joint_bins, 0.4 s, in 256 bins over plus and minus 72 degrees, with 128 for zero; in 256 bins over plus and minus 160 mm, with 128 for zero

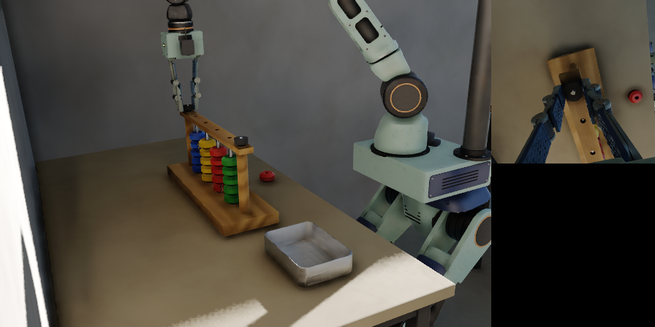R joints 36 29 7 71 -4 80 -118, 504 -290 208, 0 -1 -100, -100 2 0, 28. Torso joints 242. Base. Camera 892 929 484, -39 -86 -34, -90 43 -5

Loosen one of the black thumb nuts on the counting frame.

131 128 133 128 126 128 101 73 128 128 128 128
